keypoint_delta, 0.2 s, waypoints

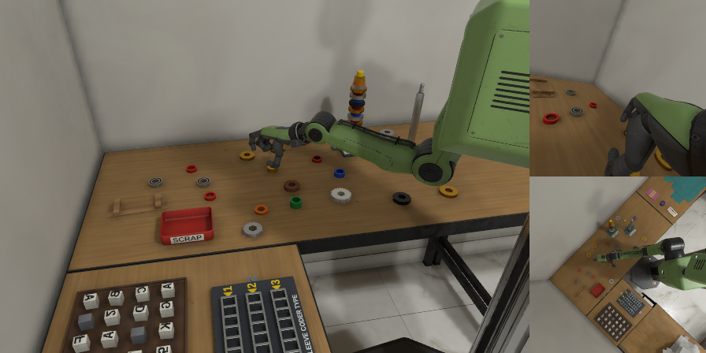R -27 627 1025, -43 90 9, -66 -37 66, 34, tips 16 14 109, 16 80 110, 6 44 74, -10 40 66. Base. Camera 704, -1 56 83, 100 2 0

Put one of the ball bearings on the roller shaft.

R460494517500498465500507481t500499501i500500499m500500500r500501499
